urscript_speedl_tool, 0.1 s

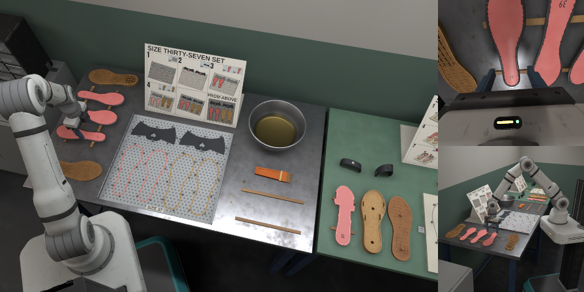R -563 1193 738, 1 100 -1, 20 0 98, 70. Base. Camera 2105, 0 88 48, 100 0 0

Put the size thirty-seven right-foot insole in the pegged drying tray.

speedl(in_tool([-0.001, -0.003, 0.001, 0.00, 0.00, 0.00]), a=5)
rq_move(93)
set_base([0.000, 0.000, 0.00])
